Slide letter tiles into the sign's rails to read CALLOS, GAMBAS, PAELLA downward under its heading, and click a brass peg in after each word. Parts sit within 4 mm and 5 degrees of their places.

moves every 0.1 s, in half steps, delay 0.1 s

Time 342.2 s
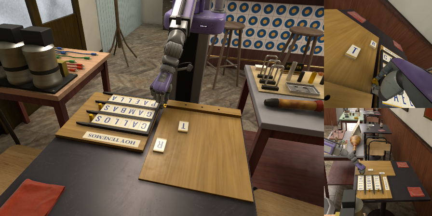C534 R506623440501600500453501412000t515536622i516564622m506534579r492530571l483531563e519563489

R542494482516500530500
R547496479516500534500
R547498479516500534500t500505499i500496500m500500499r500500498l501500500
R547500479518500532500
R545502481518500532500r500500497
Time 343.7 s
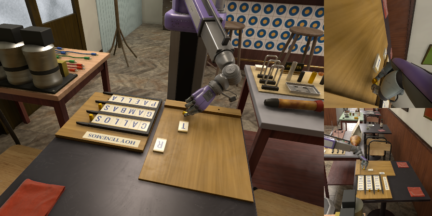C534 R531626428440574531453500412000t515536622i516563622m506533577r492530570l483531563e566576461

hold
hold
R498498502
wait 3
R498504502
R498510502
R500512502
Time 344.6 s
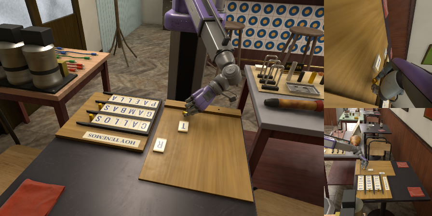C534 R530626428440574532453500412000t515536622i516563622m506533577r492530570l483531563e566576461

R500508502t500505498i500497499r500500499l501500500
R500504502t500502500i500499500l501500500
Rt500499500i500499500r499500500l500500501
Ri501500500r499500500l500500501
Rt500498500i500501500r500500499
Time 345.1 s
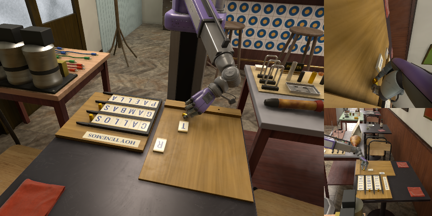C534 R531628429440574532453500412000t515536622i515564623m506533577r492530570l483531562e566578461

Rr500500499
Rt500497500i499503500
Rt500497500
Rt501495500m500501503r500500502l500500502
Rt500497500i500499500r500501503
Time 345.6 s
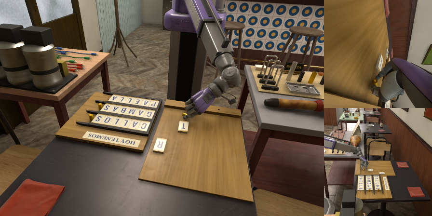C534 R531628429440574532453500412002t515532622i515566623m506533577r492530570l483531563e566578461

R498498502t500498500i500499500m500502505r500500504l500501504
R498496502497500493500m500502504r500501503l500502504
R496496501493500486500m500501503r499501503
R495494503488500477500m500501505r499501503l500501502
R493494505485500473500m500501504l500500502
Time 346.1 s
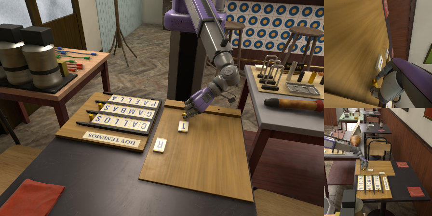C534 R530628428444577530453500412006t515530622i515566623m506535583r492531575l482532567e564577462

R491492506482500466500
R491492506481500463500
R491492504481498463500l500500502
R491494504481498463500
R491496504481500463500
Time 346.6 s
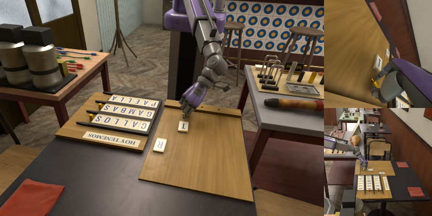C534 R530627429469593517454501411007t515530622i515566623m506536586r491531578l482532569e552570470

R491498506481500463500
R489498506481500463500
R489498506481500463500
R491500506481500463500
R491500506481498463500
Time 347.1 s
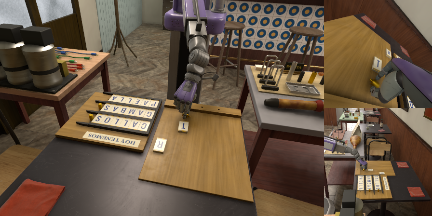C534 R529627429501600501454501411007t515529622i515566623m506536586r491531578l482532570e538567479

R491500504481498463500
R491500504481500463500
R491500504481500463500
R491502504481500462500
R493502505483500464500
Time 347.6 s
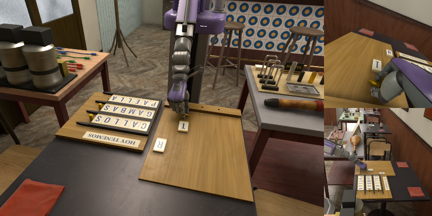C534 R528628430532593484455500411007t515529622i515566623m506536586r491531578l482532570e524571486

R493502505484500468500
R495500503487500475500
R498498502489500482500
R498498502
hold
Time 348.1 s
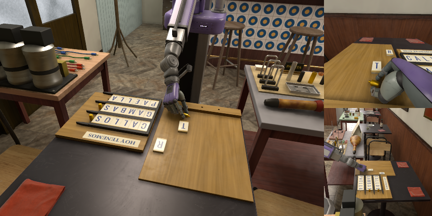C534 R527628430554580473455500411007t515529622i515566623m506536586r491531578l482532570e515578491

R500498500
hold
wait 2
R499502504500502500500
R501506506500504500500t500503500i500498500
R501504506t500506500i501495499
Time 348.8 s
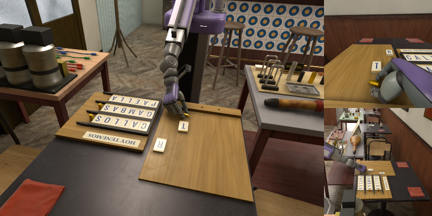C534 R527628430555579472454500411007t515530622i515566623m506536586r491531578l482532570e515578491

R499502504i501495499
Rt499505500
Rt498501499i499505501
Rt499506497i500501500m500499498r500499497l501500499
Rm500498496r501499496l501499497
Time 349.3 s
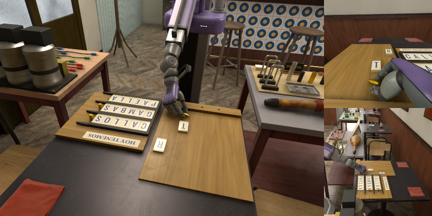C534 R527628431555579472454500411002t517534622i516565622m506536586r491531578l482532570e515578492

Ri500497499m500498496l501499496
Rt499502500i500498500m500498496r500499496l501499496
Rt499501500m500499496r500499496
Rr500499496l501500498
Ri500497500m500500497
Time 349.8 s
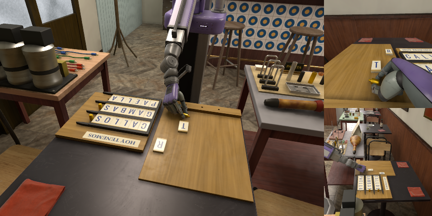C534 R527629431554579472454500411000t516536621i515565623m506534581r492530573l483531564e515579492

Rt499503500i500496500r500500497
R500498500
R500492500
R500486500
R500480502500500502500t501505498i501496499
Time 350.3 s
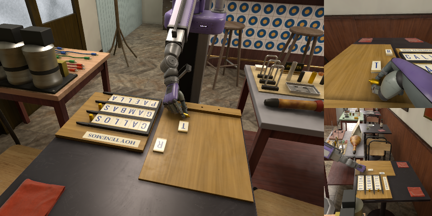C534 R527628430554579472454500411000t515536622i515564622m506534578r492530571l483531563e515578492

R499476504501500504500
R503476507506500511500
R504478509511500518500
R506480509515500527500
R506482511518500532500
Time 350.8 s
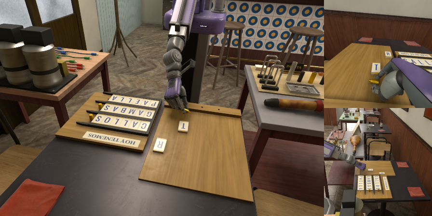C534 R527623432546585476454500411000t516537621i516564622m506534578r492530571l483531563e518572492

R505484513518500534500
R505486513518500534500
R507488514517500536500
R507490514519500537500
R505492513519500537500
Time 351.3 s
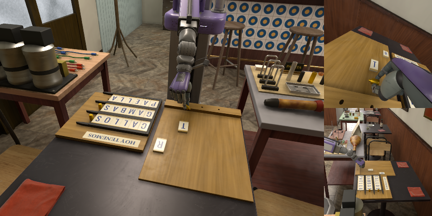C534 R529620436517598491454500411000t516537621i516564622m506534578r492530571l483531563e530563490

R506492511518500534500
R507494514518500534500
R507494514518500534500
R508496512519500537500
R508496512519500537500t501505499i500494499
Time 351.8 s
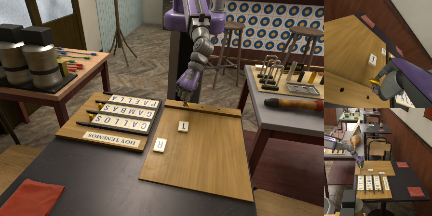C534 R530619439486599507453500412000t516537621i516564622m506534578r492530571l483531563e543560486

R507498514520500535500m500500499r500500498l501500500
R507498514518500534500
R505500513518500534500
R505500513520500535500
R507502514520500535500i500496499
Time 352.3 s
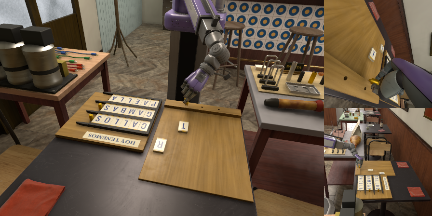C534 R530618443457587523453500412000t516537622i515564622m506534578r492530570l483531563e557563481

R507504514518500534500
R505506513518500532500
R504506511516500530500
R502504509512500521500
R503504507509500514500
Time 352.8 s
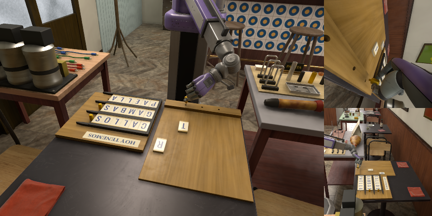C534 R531619446434567534453500411000t516537622i515565622m506534578r492530570l483531563e568571477

R501502504505500507500
hold
hold
R500504502
R502508500
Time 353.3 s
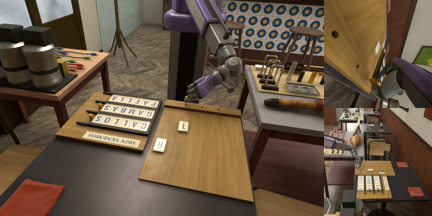C534 R532619447431563536453500412000t516537622i515565622m506534578r492530570l483531563e570574477

R502508500
R500508500
R498508502
R498506502
hold
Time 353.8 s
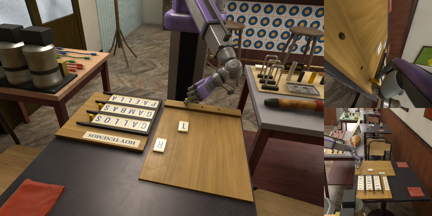C534 R532622447431563536453500412000t516537622i515565622m506534578r492530570l483531563e571576476

hold
hold
R498502502
R498504502
R498506502
R498504502t500504499i500497500m500500501r500500499l500500501
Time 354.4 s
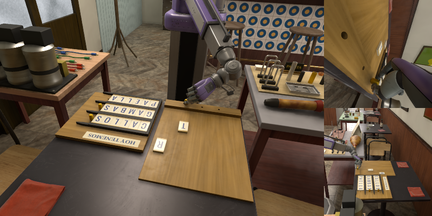C534 R532623447431563536453500412000t516537622i515565622m506534578r492530570l483531563e570577476

Rt500501500i500499500m500500501r500500499
Rt500499500i500500499m500500499r499500500l501500500
Ri500500499m500500499r499500500l501500500
Rt500499500i500501500r501500500
Rt500499500r501500500
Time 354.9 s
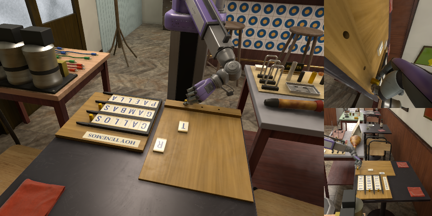C534 R532623447431563536453500412000t516535622i515565622m507534577r492530571l483531562e570578476

Rt500498500i500502501
R498488500m500500501r499500500l500500501
R498476500498502498500t500494500i500502500m500501505r499501503l499500503
R498470502494506491500t499494500i500502500m500501506
R496472501489512482500m500501506r499501503
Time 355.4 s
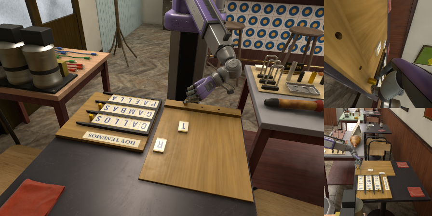C534 R532620447432564536453500412005t516532622i515568623m507534580r492530573l482530564e570576476

R494476501486516477500t499497500i500501500m500501504r499501503l500501502
R493480503483518472500i500499500m500501503l500501502
R493482503479520471500i500498500m500501502r500500502l500501502
R493486503479520471500m500501502r500500502l500501502
R491488502477520471500l500501502
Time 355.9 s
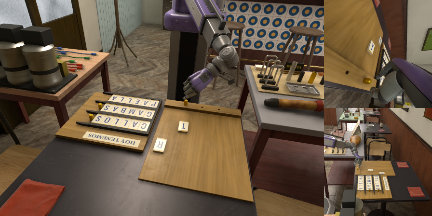C534 R531616447455582534440500420009t515528622i515568623m507536586r491531577l482531567e564565477

R493488503477518473500l500501503
R493490503475520474500
R493492503475520474500
R493494505475520474500
R493494505474520476500
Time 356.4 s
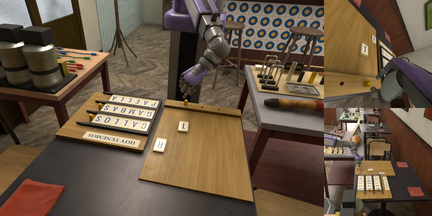C534 R531614447481596521427500432009t515528622i515567623m507536587r491531578l482532570e555558481

R495494505474518478500
R495496505475516481500
R495498505480512486500
R495498503486510491500
hold
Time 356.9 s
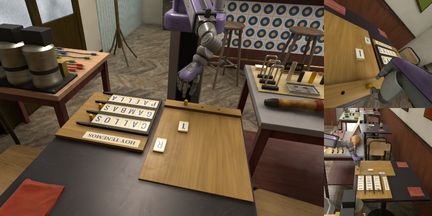C534 R531614447499600502418500443009t515528622i515567623m507536587r491531578l482532570e549555488

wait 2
Rt500499500i500502500
Rt500491502i501511501m499506511
Rt499478502i503524499m498524528
Rt500468501i506531497m499546534
Rt500471498i507526496m501554525
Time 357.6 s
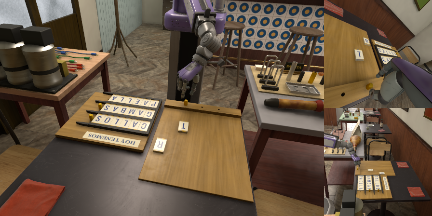C534 R531614447500600500417500444026t515519624i516578623m505542599r491531578l482532570e549556489

Rm502547510
Ri503506498m501528501
Rt500497499
hold
Rt500503500i500497501m500495500
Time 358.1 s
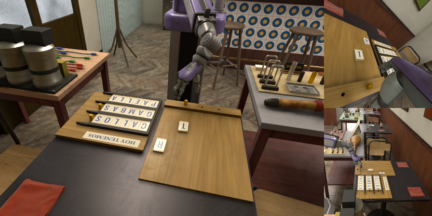C534 R531614447500600500417500444093t515491622i523604619m506604623r491531578l482532570e549556489

Rt500507500i500494502m500491500
R497504504t500510500i500491503m500488500
R497510504t500511500i500490503m500489500
R498512502t500511500i500489502m500489500
R500510500t500511500i500489501m500489500
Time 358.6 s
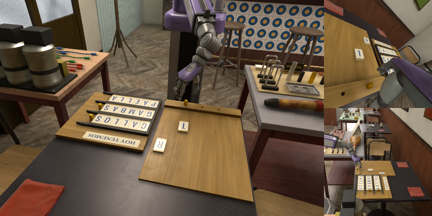C534 R530615447500600500417500444076t515502622i524593622m506591623r491531578l482532570e549556489

R500506502t500510500i500489501m500489500
Rt500508500i500489500m500488500
R498500502t500506500i500489500m500488500
Rt500506500i500490500m500488500
Rt500506500i500491500m500495500
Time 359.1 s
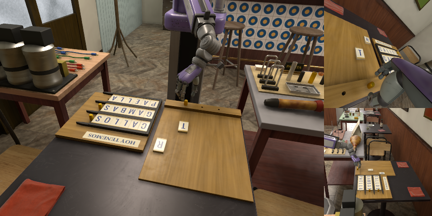C534 R530617447500600500417500444045t515515622i524576623m506573623r491531578l482532570e549558489

Rt500507500m500496500
Rt500508500i500495500
Rt500508500
Rt500503499i500496499m500497499r500500499
Rt500506498i500496499m500496499r500499496l501499498
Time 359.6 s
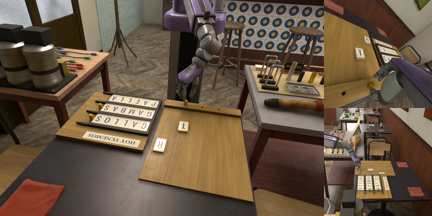C534 R530617447500600500417500444027t515525622i523567623m506567623r491531578l482532570e549558489

R500502502t500502500i500501500m501500500r500500499l500500501
R500506502t500504499i500499500m500499500
R500508502t501508498i500497500m500497499r500499497l501500499
R498508500t500500501i500501500m500501500r500500501l500501501
R498508500t499498501
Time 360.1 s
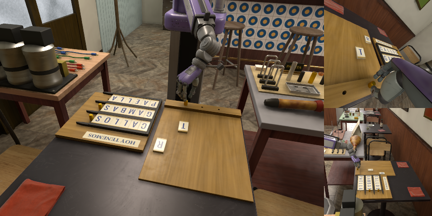C534 R531618447500600500417500444017t516532620i524564623m506564622r491531577l482532569e549559489

R498508502
R500508502
R500508502l501500501
R498508502
R498508502
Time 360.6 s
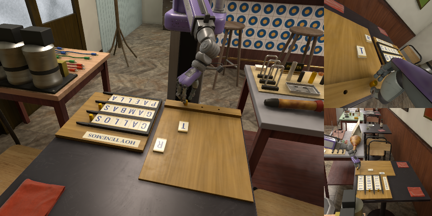C534 R531621447500600500417500444023t515529622i524567623m506566622r491531579l482533570e549561489

R498508502r500500499
R500506500
hold
R500500502
Rt500502500m500499500
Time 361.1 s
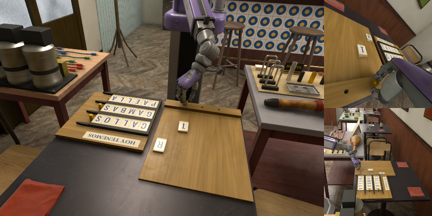C534 R531622447500600500417500444023t515528622i524567623m506566622r491531579l482532570e549563489

Rt500505500i500496500m500496500
R498498500i500493499
Rt500504500i500496500m500496500
Rt500504500i500497500m500496500
Rt500504500m500496500
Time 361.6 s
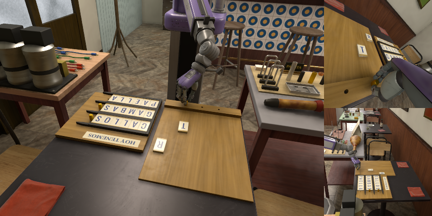C534 R531622447500600500417500444014t515533622i524562622m506562622r491531579l482532570e549563489

Ri500497499
Rt500501500i500501500m500499500
Rt501507497i499498499m500497498r500499498l500500499
Rt501513495i499495499m499494497r500499496l501499496
R498498502t502516493i499492498m499492496
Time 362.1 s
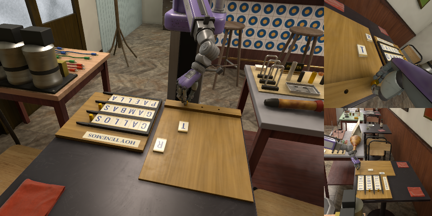C534 R531622447500600500417500444010t515536622i523561622m507561623r491531578l482532570e549563489

R498492502t501514494r500499496l502499496
R500488502t500508497i499495499m500494498r500499496l502500496
R500490502i499496499r500499496l502500496
Rr500499496l501499496
Rr500499496l500499496
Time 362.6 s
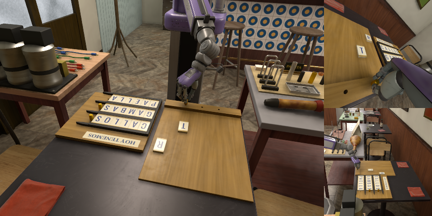C534 R531621447500600500417500444009t516537621i524560622m506560623r491530573l484531563e549561489

hold
R498496502r500499496l500500497
R498490502r500499496
R498484502
R498478502r500500496l500501499
R492476500500498498500
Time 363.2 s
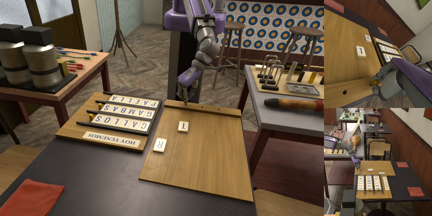C534 R530619447500600500417500444009t516536621i524560622m506560623r492528567l483531558e549560489

R470474498500496498500
R442474496500492500500
R414480493498490500500r500501497
R398486491498488500500t499509496
R389492494500486502500t500511496i499495499m500493497
